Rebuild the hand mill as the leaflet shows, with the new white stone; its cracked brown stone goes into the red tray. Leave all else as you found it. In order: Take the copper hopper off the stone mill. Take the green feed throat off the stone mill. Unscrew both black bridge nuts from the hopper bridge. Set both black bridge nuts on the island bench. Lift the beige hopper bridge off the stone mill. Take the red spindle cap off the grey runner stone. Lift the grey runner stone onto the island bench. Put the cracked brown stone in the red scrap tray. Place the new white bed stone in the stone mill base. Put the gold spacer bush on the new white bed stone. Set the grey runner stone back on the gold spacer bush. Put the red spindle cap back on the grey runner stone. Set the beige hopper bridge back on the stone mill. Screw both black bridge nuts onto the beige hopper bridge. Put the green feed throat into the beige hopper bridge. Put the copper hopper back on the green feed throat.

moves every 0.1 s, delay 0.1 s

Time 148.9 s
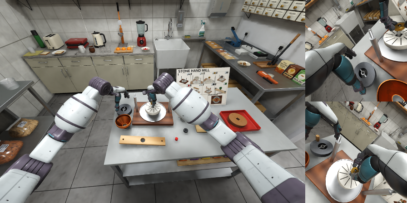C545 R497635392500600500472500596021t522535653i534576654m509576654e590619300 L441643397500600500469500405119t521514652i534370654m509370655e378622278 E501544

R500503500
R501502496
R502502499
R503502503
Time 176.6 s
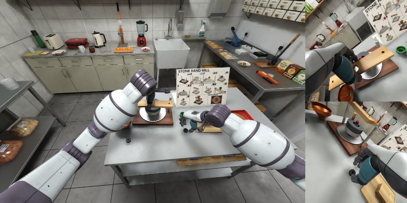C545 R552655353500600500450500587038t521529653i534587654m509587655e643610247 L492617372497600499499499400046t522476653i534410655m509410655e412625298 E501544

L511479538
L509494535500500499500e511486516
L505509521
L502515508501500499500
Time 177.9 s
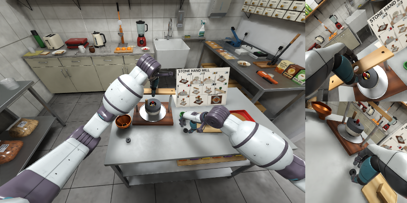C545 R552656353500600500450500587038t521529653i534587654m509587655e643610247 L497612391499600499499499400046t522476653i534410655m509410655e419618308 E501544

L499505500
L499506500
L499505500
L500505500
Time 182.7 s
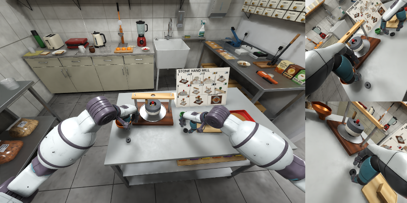C545 R553656353500600500450500587038t521529653i534587654m509587655e643610247 L465633341500600501458500409038t522471653i534413654m509413655e372628259 E501544

L481546485499507500500
L489546491500504499500
L496537497
L499524499
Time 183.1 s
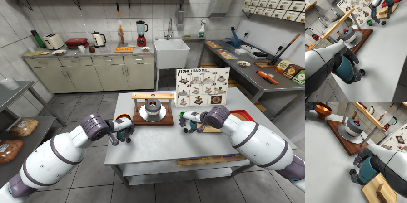C545 R553656353500600500450500587038t521529653i534587654m509587655e643610247 L458653335500600500450500413038t522471653i534413654m509413655e361624240 E501544

L500512500
R500500500
L500500500
hold
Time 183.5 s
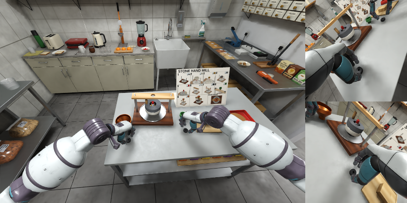C545 R552656353500600500450500587038t521529653i534587654m509587655e643610247 L458657335500600500450500413038t522471653i534413654m509413655e361625237 E501544

hold
R501508500t500502500i500499500m500498500 L500508501t500499500i500501500m500502500
R501515500t500505500i500496500m500494500 L500515501t500495500i500504500m500505500
R501517500t500508500i500492500m500491500 L500517500t500492500i500507500m500509500
R501513501t500510500i500490500m500490500 L500513500t500490500i500510500m500510500
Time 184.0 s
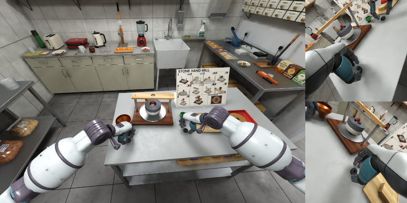C545 R553659353500600500450500587034t521531653i534585654m509585655e643611246 L458661335500600500450500413035t522470653i534414654m509415655e362626236 E501544

R500508500t500510500i500489500m500494500 L500508500t500490500i500511500
Rt500499500i500499500m500499500 Lt500501500i500501500m500501500
Rt501505498i499498499m500497498 Lt500496498i499501499m500502498
Rt502512496i499496498m500494497 Lt501489496i499503498m499505497
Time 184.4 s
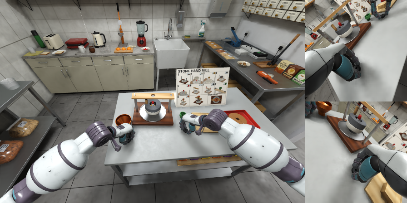C544 R553663354500600500450500587021t521536654i534578655m509577655e642612246 L458664335500600500450501413021t521464654i534422655m509423655e362627235 E501544

Rt502518495i499493498m500493497 Lt502483495i499507498m499507497
Ri499493497 Lt501485496
R500499500i498491497m499492497 L500498500t501485496i499508498m500508498
R500489500 L500488500
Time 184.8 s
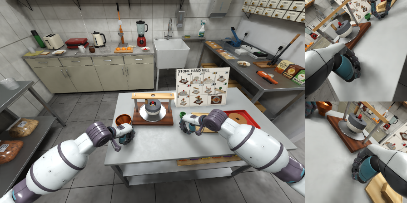C545 R553663353500600500450500587019t521538653i534578654m509576654e642612245 L458664335500600500450500413019t522462652i534422654m508423654e362627235 E501544

R500477500 L500475501m500508497
R500463501 L501461501
R500455501 L501453502499499500500
R499449502 L502448509499496500500
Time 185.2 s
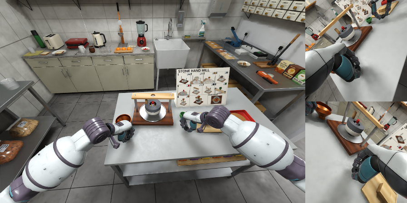C545 R553654353500600500450500587019t521537653i533578654m508576654e644609247 L458654335500600501450501413019t522462652i534422654m509424654e361625238 E501544

R496450502499498500500 L504449516500493500500
R490451506499495500500 L506452523500490501500
R483453510500493500500 L508455528499487501500
R478456514500492500500 L508459535499486500500
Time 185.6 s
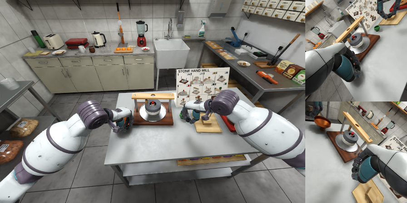C544 R551632354500600500447500585019t521537653i533578654m508576654e645604256 L459632341500600501459501409019t522462652i534422654m509424654e365624254 E501544

R475459519499490500500 L508464541500487500500
R474465527499490500500 L507471546500488501500
R474473535500490501500 L507478549500489501500
R477481542500491501500 L507483551501490500500
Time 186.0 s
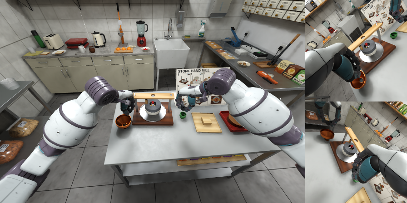C544 R540614363501600500436501577019t521537653i533578654m508576654e637602274 L463617358500600500478500402019t522462652i534422654m509424654e379624276 E501544

R480487545500492500500 L506486552501490500500
R482490544501493500500 L505488550501491500500
R483492540501494501500 L505489546501492500500
R487494530501496501500 L504492534501493500500
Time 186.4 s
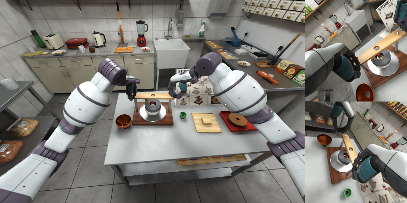C545 R531608381501600499427501568019t521537653i533578654m508576654e623600292 L465610380500600499493499400019t522462652i534422654m509424654e391619293 E501544

R492496519501497500500 L503495522502495500500
R497498508 L501498510
R499498502
hold
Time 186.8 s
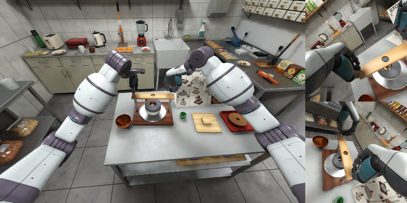C545 R527606390500600499423501564019t521537653i533578654m508576654e616599300 L466608391500600499500499400019t522462652i534422654m509424654e397616299 E501544

R500500500 L500500500
hold
hold
hold
